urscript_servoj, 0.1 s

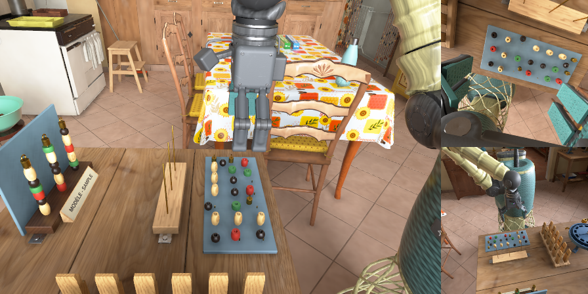R joints 163 32 35 126 -40 -64 55, 524 -144 196, 0 0 -100, -6 -100 0, 112. Torso joints 466. Camera 613 266 427, -10 -84 -54, -100 9 4
servoj([2.8480, 0.5516, 0.6147, 2.1997, -0.7017, -1.1214, 0.9679])
rq_move(0)
set_torso([0.466])

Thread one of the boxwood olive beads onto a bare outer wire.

servoj([2.8343, 0.5549, 0.6205, 2.1992, -0.7136, -1.1193, 0.9766])
